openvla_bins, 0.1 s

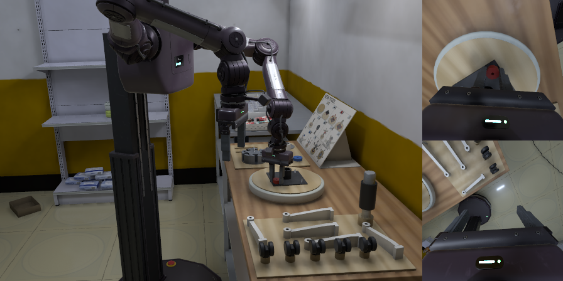R 62 24 1100, 3 95 30, -39 29 -88, 110. L 256 154 1577, 3 95 30, -83 -15 54, 27. Base. Camera 693, -3 -95 -30

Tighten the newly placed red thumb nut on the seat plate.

128 128 128 128 128 128 255 128 128 128 128 128 128 101 128 128 128
